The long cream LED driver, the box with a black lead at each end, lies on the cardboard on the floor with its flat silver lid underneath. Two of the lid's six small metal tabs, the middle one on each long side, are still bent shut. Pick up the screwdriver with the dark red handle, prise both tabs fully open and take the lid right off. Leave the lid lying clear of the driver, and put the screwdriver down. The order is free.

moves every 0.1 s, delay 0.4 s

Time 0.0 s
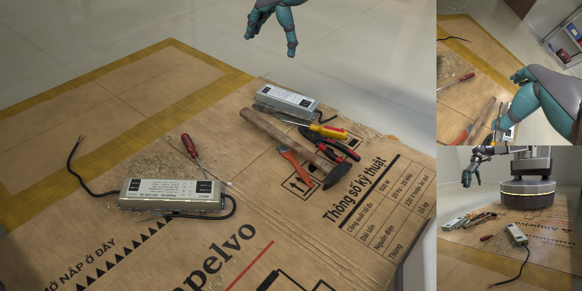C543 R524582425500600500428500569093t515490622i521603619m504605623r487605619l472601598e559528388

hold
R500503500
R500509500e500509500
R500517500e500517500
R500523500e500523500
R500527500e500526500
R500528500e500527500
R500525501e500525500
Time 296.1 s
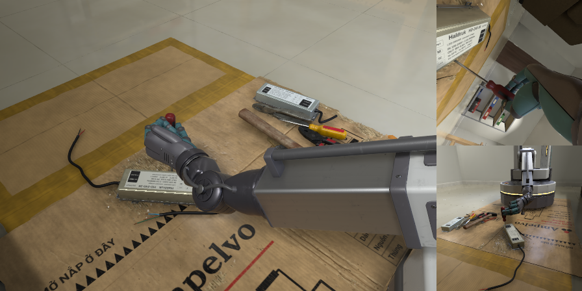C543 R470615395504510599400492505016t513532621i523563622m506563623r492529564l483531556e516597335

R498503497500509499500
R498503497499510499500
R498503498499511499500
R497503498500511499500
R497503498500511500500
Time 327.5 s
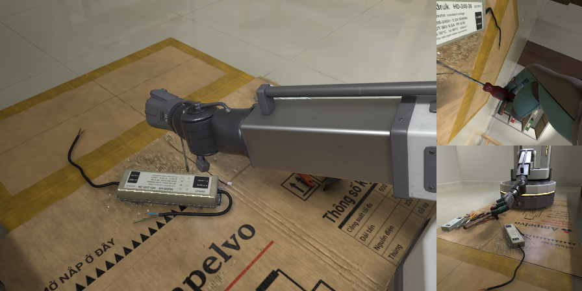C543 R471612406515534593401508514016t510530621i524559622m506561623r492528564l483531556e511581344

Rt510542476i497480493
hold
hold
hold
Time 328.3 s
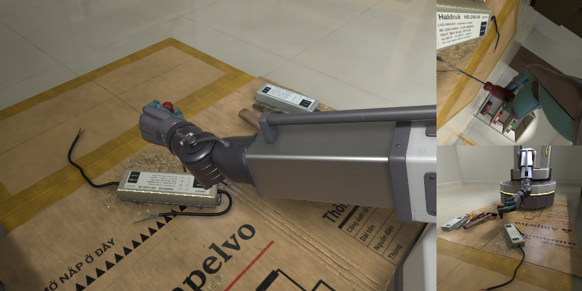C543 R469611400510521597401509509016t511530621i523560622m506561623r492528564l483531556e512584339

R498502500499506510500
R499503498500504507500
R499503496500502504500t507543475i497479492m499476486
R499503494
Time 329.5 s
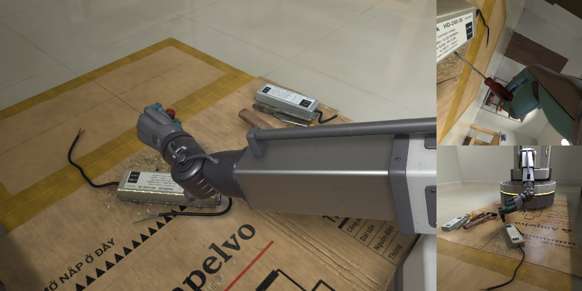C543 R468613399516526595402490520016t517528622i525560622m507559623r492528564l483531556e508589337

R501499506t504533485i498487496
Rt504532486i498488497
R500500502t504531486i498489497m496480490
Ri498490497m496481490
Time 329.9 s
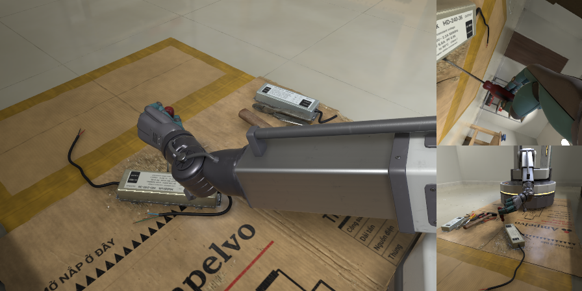C543 R469613400516526595402490520016t514529622i524560622m508561623r492528564l483531556e509589338

hold
Rt505531487
Ri498491497m494480489
hold
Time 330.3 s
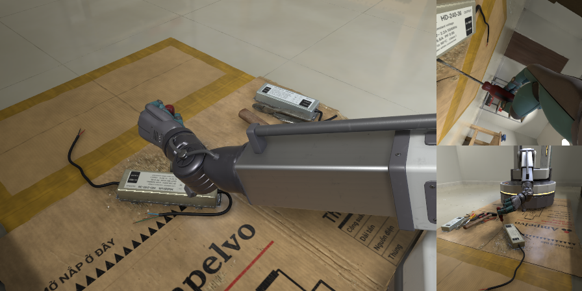C543 R469613401516526595402490520017t514528622i525559622m510560623r492528564l483531556e508589339

Rt505531487i498492498
hold
Rm496481491
hold
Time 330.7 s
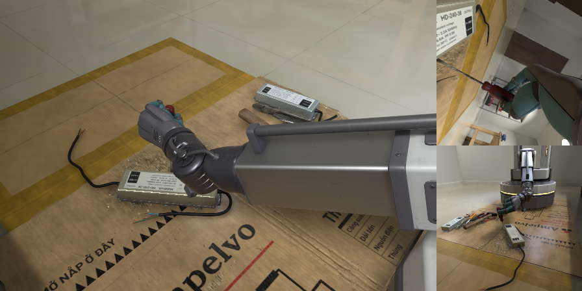C543 R469613401516526595402490520017t514528622i525559622m509560623r492528564l483531556e508589339

Ri498491497m498483491
Ri498490497m502488494
hold
Rm498484492
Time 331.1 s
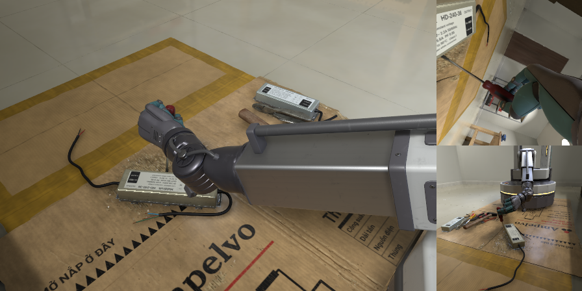C543 R469613401516526595402490520017t516528622i524560622m503558622r492528564l483531556e508589339

hold
hold
Rt500530487i497488497
hold
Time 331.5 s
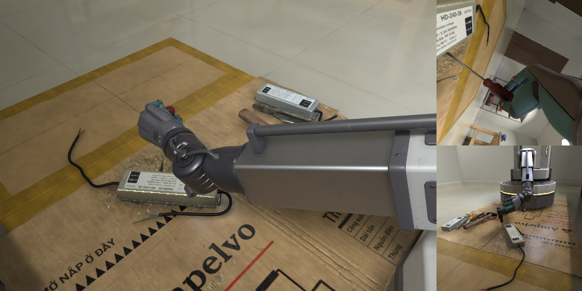C543 R469613401516526595402490520017t518529622i525561623m505560623r492528564l483531556e508589339

hold
hold
Rt494502499m498486493
hold
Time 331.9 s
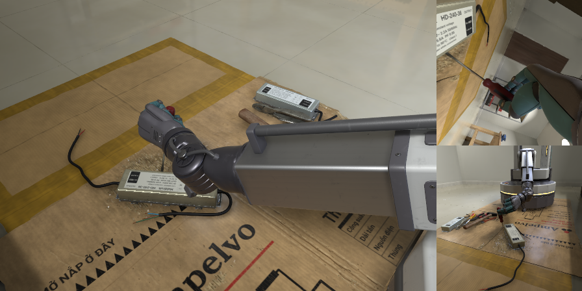C543 R469613401516526595402490520017t518529622i524561623m507560623r492528564l483531556e508589339

Rt496504499i499490497
Rt500510498i500497499m500493497
Rt501511498m500495498
Rt501509498m500496498
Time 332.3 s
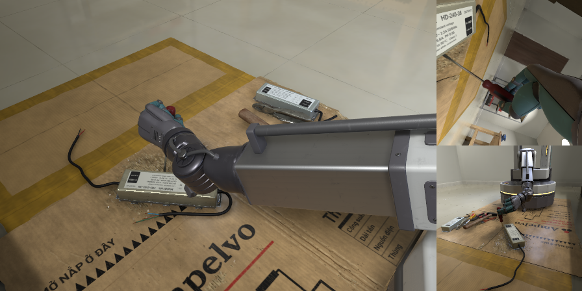C543 R469613401516526595402490520018t514522623i523555621m506555621r492528564l483531556e508589339

hold
hold
hold
Rt500507499
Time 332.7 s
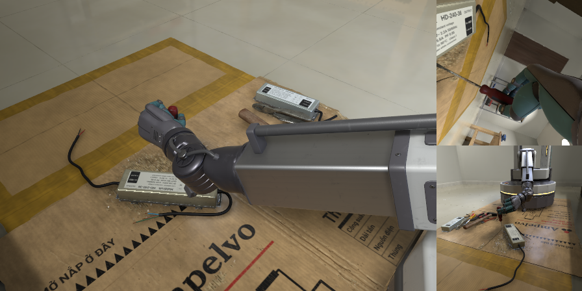C543 R469613401516526595402490520019t513520623i523554621m506554620r492528564l483531556e508589339

Rt499505499
Rt499504499
hold
Rt499504499
Rm500497499
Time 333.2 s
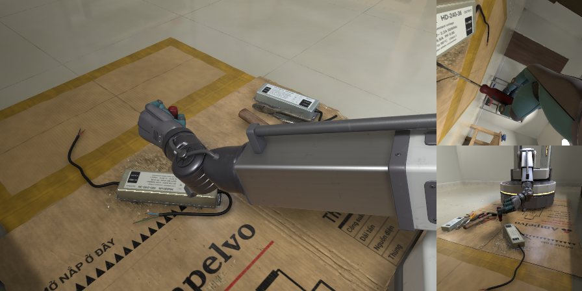C543 R469613401516526595402490520019t513520623i523554621m506553620r492528564l483531556e508589339

hold
hold
R497502500500505499500
R495504501500510497500
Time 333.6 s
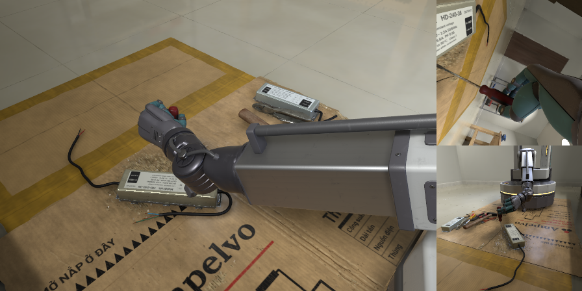C543 R469613401516526595402490520020t513518623i523553621m506553620r492528564l483531556e508589339

R493505503499513496500
R493506507497515497500
R498505514491513500500
R505503521485509503500
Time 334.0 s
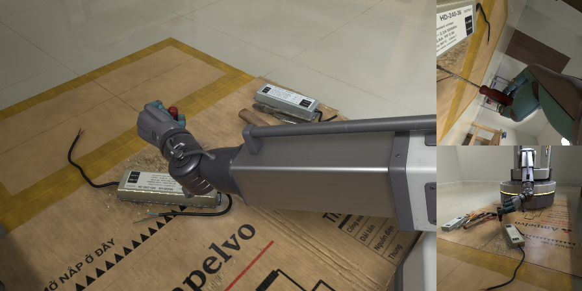C543 R468614402523525594404491526020t513518623i523553621m506553620r492528564l483531556e504590339

R509502525483507505500
R510504526482506505500
R509505525482506505500
R510507524482506506500
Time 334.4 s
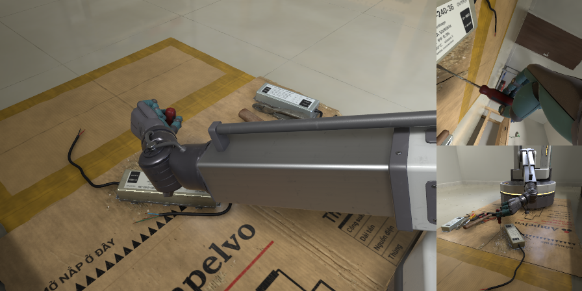C543 R468616407539536585410497543020t513518623i523553621m506553620r492528564l483531556e495587344

R510509523483507506500
R512511522483507506500
R511512521482505506500
R511514521482504507500
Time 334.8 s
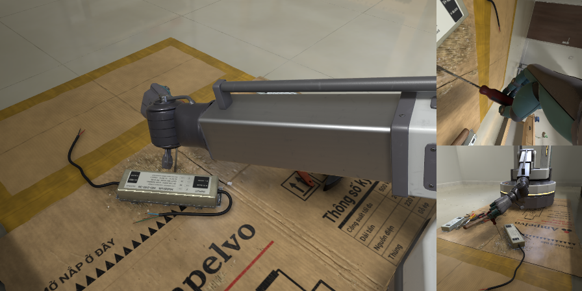C543 R472619416543558569414502551020t513519623i523553621m506553620r492528564l483531556e496579358

R510516521482503507500
R510518520483502508500
R510519518483501508500
R510520517482501508500
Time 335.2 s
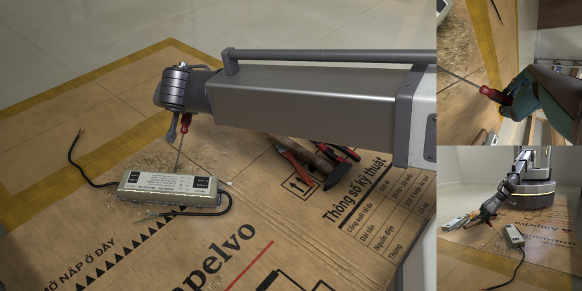C543 R477625425541577549418508557020t513519623i523553621m506553620r492528564l483531556e500575373

R509521516482501509500
R508523514482501509500
R507523512483501508500
R506523510484501508500
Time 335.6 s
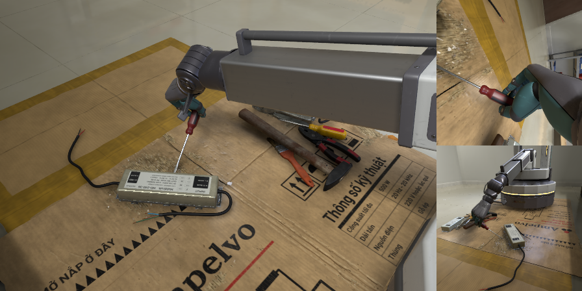C543 R481634431533591527418513556020t513519623i523553621m506553620r492528564l483531556e506576389

R504520508486501507500
R503518506487500506500
R502516505489500505500
R502514504491500505500
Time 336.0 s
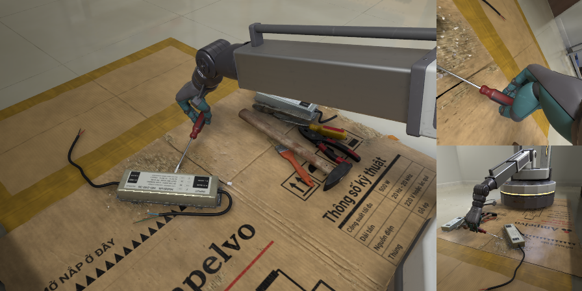C543 R483644436522598503417517553020t513519623i523553621m506553620r492528564l483531556e513582405

R501508502495500503500
hold
hold
R500500500
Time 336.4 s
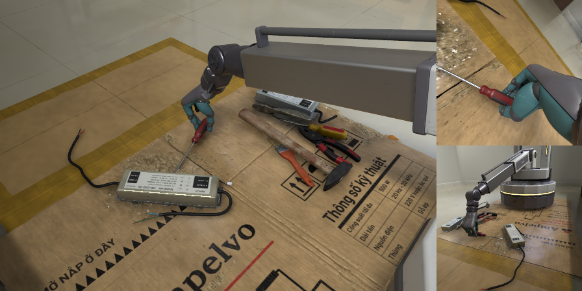C543 R484651437514598488416518551020t513519623i523553621m506553620r492528564l483531556e517588414

R500502500
hold
hold
hold
Rt498490500i501508502m501509500
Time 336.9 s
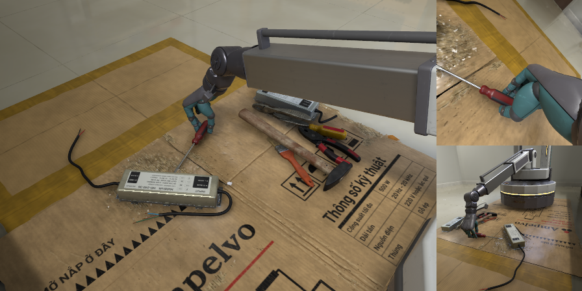C543 R484652437513598486416518550020t513519623i523553621m506553620r492528564l483531556e518589415

Rt498487500i500508502
Rt498485499i500508501m502508499
Rt500497499i499508501m500510500
Rt501504499i499508501m499512502
Rt501507500i499510501m497510503
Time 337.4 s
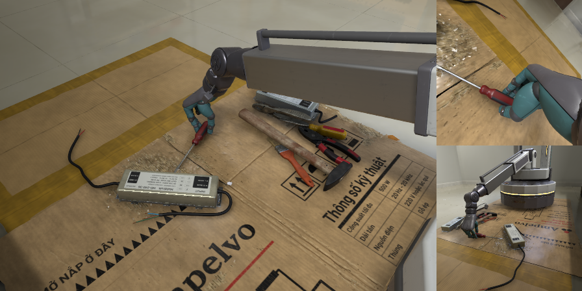C543 R484652437513598486416518550027t512515623i523556622m506557620r492528564l483531556e518590415

Rt500504499i499507500
Rt500502499
Ri499502500
hold
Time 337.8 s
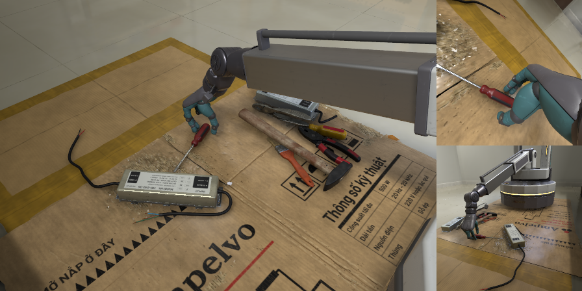C543 R484652437513598486416518550044t511509622i522567623m506570621r492528564l483531556e518590415

hold
R501500498502499502500t503502501i502504500m502504501r499503514l499502514
R502500496505497504500t503503501m502504501
R504500495509495506500t503504500i502504500m502503500r499503511l499502512
R505500494510495507500t502501500i501501500
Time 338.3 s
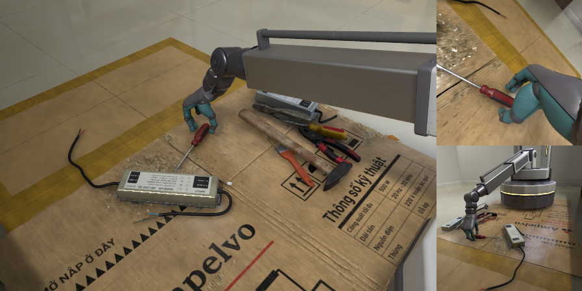C543 R484652437513598486416518550045t512513621i521573623m504573623r492528564l483531556e518590415

R504501494508496507500t501503500i501501500
R503500496506497505500
R502500499503498503500
R501500500501499501500
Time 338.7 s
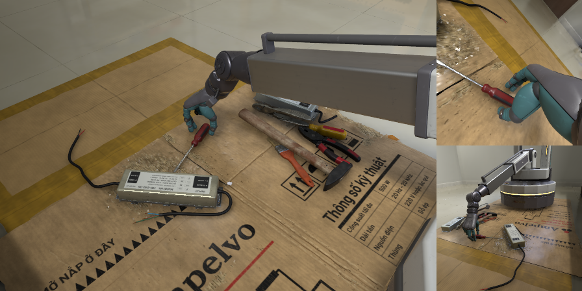C543 R485652436508600496412509547046t515516622i523577623m506577623r491531578l482532570e523591409

hold
hold
Rt500503500i500494500m500496500
Rt500505500i500492500m500495500
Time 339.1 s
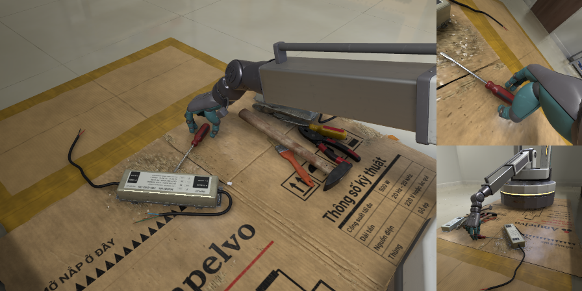C543 R486652435501600503410500544044t515518622i524577623m507577623r491532579l482532570e526593406

Ri500492500m500495500
Rt500504500i500492500m500495500
Rt500504500i500492500m500495500
Rt499504500i500492499m500495500
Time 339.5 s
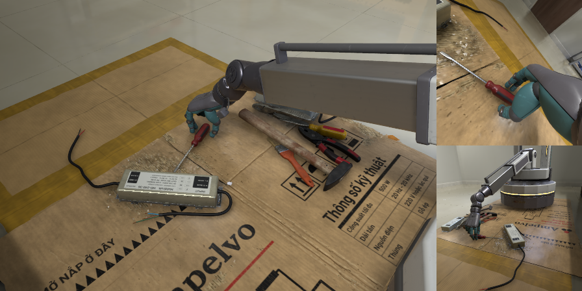C543 R486652435501600503410500544038t515520622i524573623m507574623r491532579l482532570e526593406

Rt499505500i500493499m500495500
Rt500505500i500495499m500495500
Rt500500499i499501500m500495500
Rm500495500
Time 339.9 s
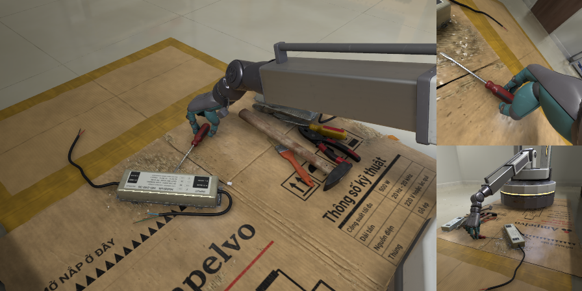C543 R486652435501600503410500544026t515525622i524563623m507568623r491532579l482532570e526593406

Rm500495500
Rt500501500i500501500m500499500
Rt502519494i499492498m499493496r500499497l500500499
Rt504536485i498483495m499485492r500499496l501499496
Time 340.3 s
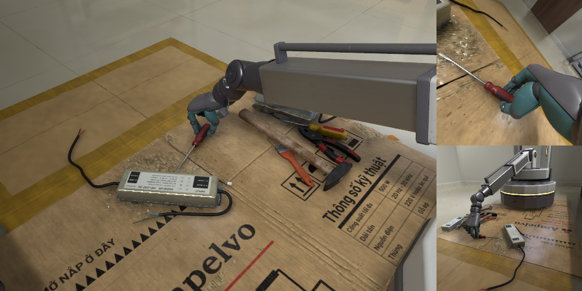C543 R486652435501600503410500544022t515526622i524563623m507562623r491532579l482532570e526593406

Rt506544476i497477492m498478487
Rt506541477m498477487r500499496l502499496
Rt506542476i494477492m497476487r500499496l502500496
Rt508543475i491481493r500499496l501500496
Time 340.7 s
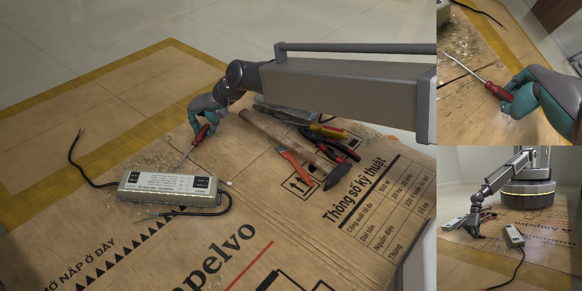C543 R486652435501600503410500544017t515529621i523562622m506561623r491531577l482532568e526593406

Rt511544474i490483493m497476486r500499496l501499496
Rt514545473i492485494r500499496l500499496
Rt514544474i497482493r500499496l500500496
Rt511542475i497478491r500499496
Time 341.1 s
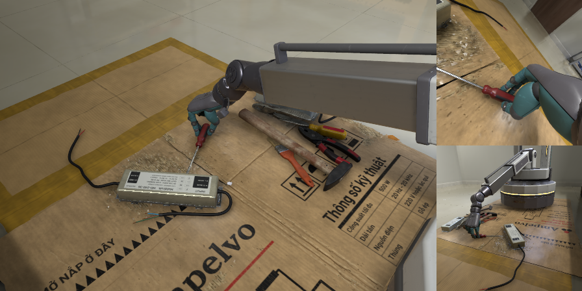C543 R486652435501600503410500544015t510528622i528555621m508561623r492530573l484531563e526593406

Ri496475490r500500496l500500498
Rr500500496
hold
Rt507542475m499477487r500500497
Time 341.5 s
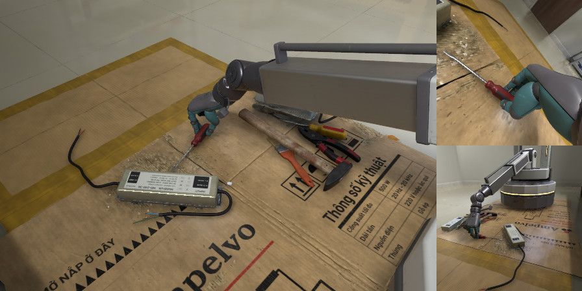C543 R486652435501600503410500544016t516530621i527561623m505560623r492529568l483531558e526593407

hold
hold
hold
hold
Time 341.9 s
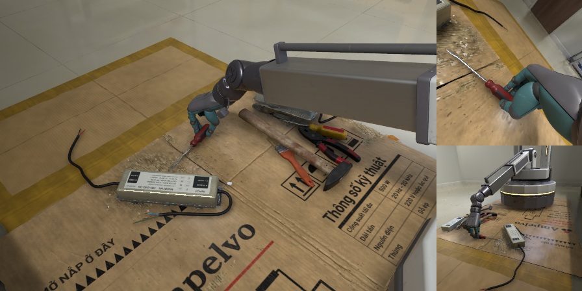C543 R486652435501600503410500544016t517529622i524561623m505559622r492529565l483531557e526593407

Rt504542475m498479488r500500498
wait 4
Rt495515499i496490498m497495501
Rt496517498m497491500
Ri496489497m498491500
Rt499517496i498487496m499488497
Rt499517496i500487496m501486494
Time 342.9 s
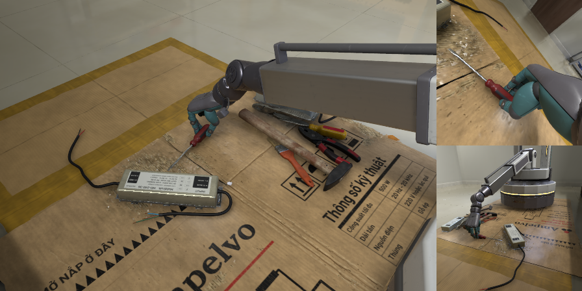C543 R486652435501600503410500544017t517529622i523562623m506560623r492529564l483531557e526593406

Rt499517497i502487496
R500501500m502489495
hold
hold
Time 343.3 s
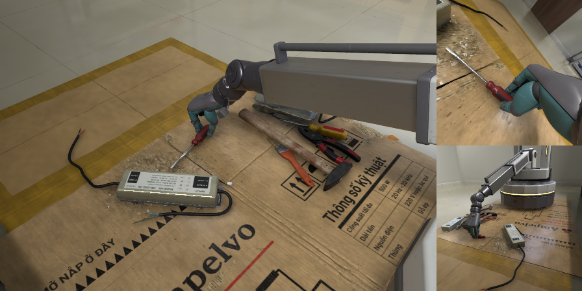C543 R486652435501600503410500544017t513526625i518559622m501557625r492529564l483531557e526593406

hold
hold
hold
hold
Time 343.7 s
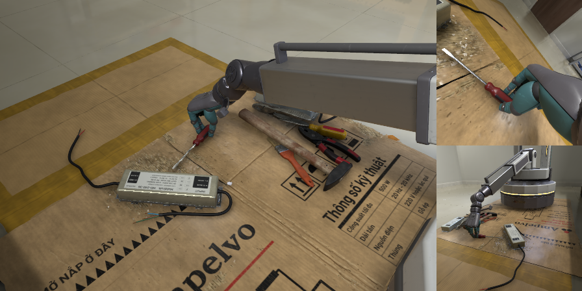C543 R486652435501600503410500544017t513524626i521556621m501555624r492529564l483531557e526593406

hold
R498495499502500497500
R496489498505499493500
R494482497507498489500
R492478497509498486500
R491475496510498485500
R490474494512498486500
R491476491514498489500
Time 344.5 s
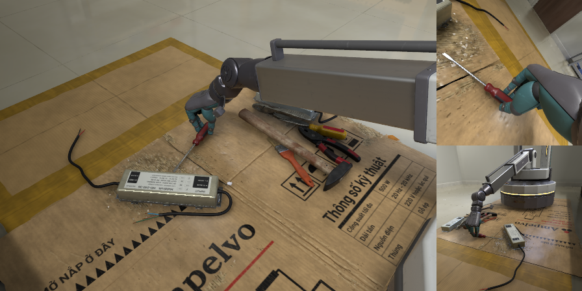C543 R485648435510599509410505543017t512523626i521556621m501555624r492529564l483531557e521588404

R490476489516497492500
R491477487516496493500
R491478485517496493500
R491480483517496493500
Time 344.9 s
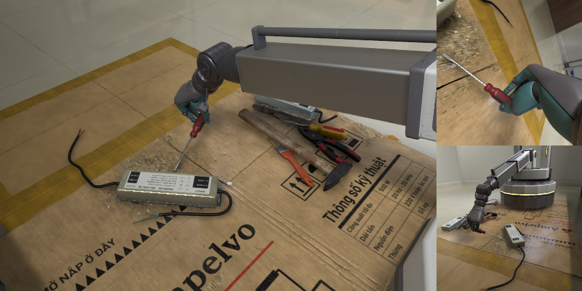C543 R482638433528592526411516543017t512523626i521556621m501555624r492529564l483531557e511578395

R490481482517496493500
R490482482516496493500
R490483481516496493500
R491485479517495494500
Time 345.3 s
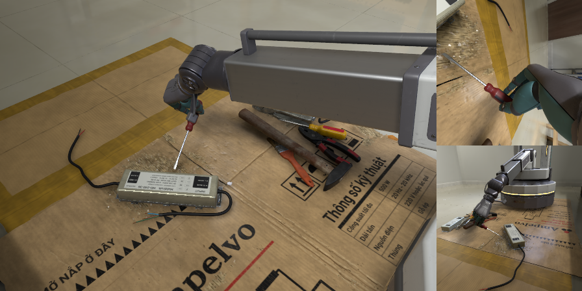C543 R478628428535580548410515541017t512523626i521556621m501555624r492529564l483531557e505575380

R492487478517495495500
R493489477517494496500
R493490476517494497500
R494492475517494497500
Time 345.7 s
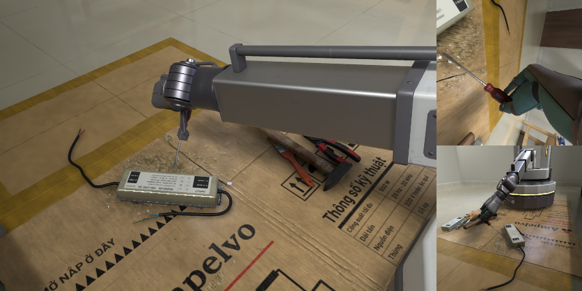C543 R474620421538563568409514539017t512523626i521556621m501555624r492529564l483531557e501575365

R495494475517493497500
R495495474517493498500
R496497475517493498500
R496498477515494498500
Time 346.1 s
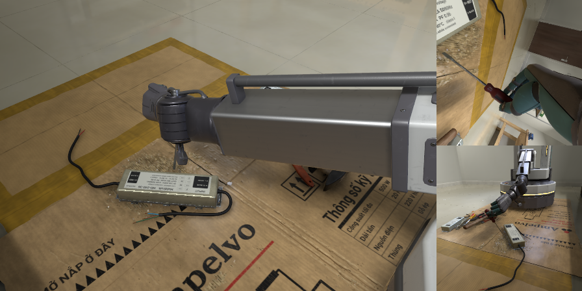C543 R471615411535543584406509534017t512523626i521556621m501555624r492529564l483531557e500580350

R497500480512496498500
R498502486
R499504491502499499500
R500503496
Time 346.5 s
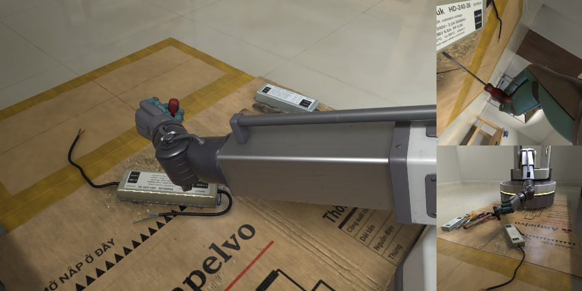C543 R469613401527520594404505526017t512523626i521556621m501555624r492529564l483531557e503587338

R500501499500500500500
hold
hold
R501501500500500502500
